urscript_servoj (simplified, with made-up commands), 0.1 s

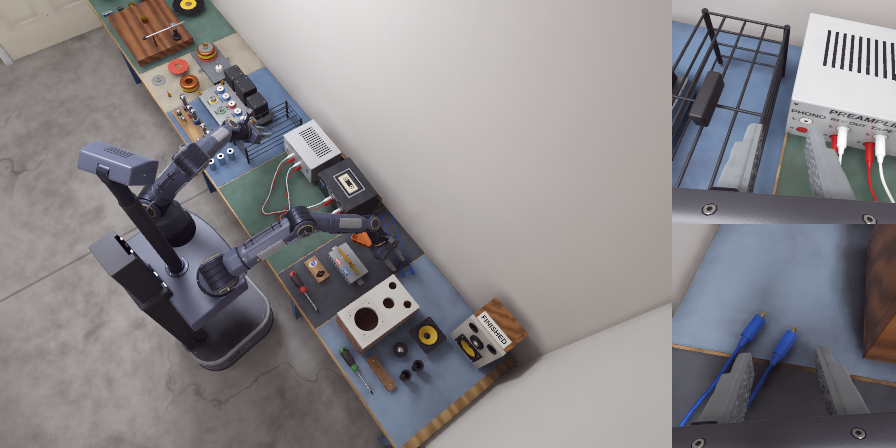R joints 8 69 -35 49 137 -46 94, 637 -572 56, 9 -74 -66, -99 -12 0, 47. L joints 123 -53 103 108 100 27 99, 597 201 207, 74 0 -67, 0 -100 0, 33. Torso joints 530. Base. Camera -70 -846 1779, 34 30 -89, 72 -69 4
right: servoj([0.1331, 1.1969, -0.6129, 0.8472, 2.3830, -0.8050, 1.6400])
right: rq_move(147)
left: servoj([2.1552, -0.9243, 1.7930, 1.8883, 1.7378, 0.4790, 1.7231])
left: rq_move(179)
set_torso([0.530])
set_base([0.000, 0.000, 0.0000])

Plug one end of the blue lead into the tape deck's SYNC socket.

right: servoj([0.1821, 1.2333, -0.5961, 0.7814, 2.3871, -0.8053, 1.6169])
right: rq_move(168)
